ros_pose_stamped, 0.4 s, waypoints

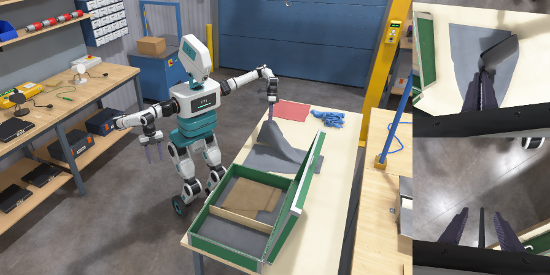R 348 -484 219, 14 -3 -99, 22 98 0, 56. L 463 314 236, 25 -24 -94, -68 65 -35, 4. Base. Camera 1681 -985 1319, -69 45 -57, 57 82 -4
right_pose: {position: {x: 0.3485, y: -0.4837, z: 0.2188}, orientation: {x: 0.109, y: 0.992, z: -0.006, w: 0.069}}
right_gripper: {position: 0.0564}
left_pose: {position: {x: 0.4629, y: 0.3140, z: 0.2361}, orientation: {x: -0.389, y: 0.904, z: -0.161, w: 0.071}}
left_gripper: {position: 0.0041}
base: {forward: 0.0000, left: 0.0000, turn_left: 0.000}

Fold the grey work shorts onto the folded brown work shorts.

right_pose: {position: {x: 0.3496, y: -0.4828, z: 0.2187}, orientation: {x: 0.109, y: 0.992, z: -0.006, w: 0.069}}
left_pose: {position: {x: 0.4358, y: 0.3495, z: 0.2362}, orientation: {x: -0.427, y: 0.888, z: -0.156, w: 0.075}}
left_gripper: {position: 0.0062}
base: {forward: 0.0000, left: 0.0000, turn_left: -0.072}
